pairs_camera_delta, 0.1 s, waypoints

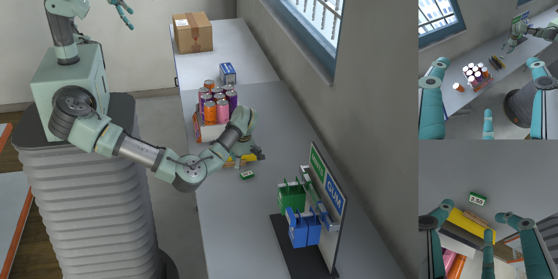R 112 82 1523, -1 62 78, -97 19 -16, 64, tips 0 -75 147, 20 12 147, -19 11 146. L -276 -493 1598, 77 64 4, -17 25 -95, 142, tips 0 82 147, 71 -41 147, -71 -41 147. Base. Camera 1047, -4 -82 -57

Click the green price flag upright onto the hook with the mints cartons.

R: position x=+1 y=+19 z=+45 rotation rx=-3.4 ry=-8.7 rz=-5.9 grip=-1 thumb thumb_x=+0 thumb_y=-1 thumb_z=+0 index index_x=+0 index_y=+0 index_z=+0 middle middle_x=+0 middle_y=+0 middle_z=+0 | L: position x=+1 y=+0 z=-1 rotation rx=+0.0 ry=+0.1 rz=+0.0 | base forward=+0 left=+0 turn_left=+0.0
